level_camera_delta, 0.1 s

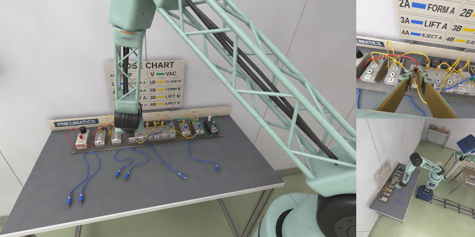R -221 633 818, -16 70 70, 97 0 23, 12. Base. Camera 721, 3 56 83, 100 -5 0

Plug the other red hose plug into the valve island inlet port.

R500511500500500500488 B500500500
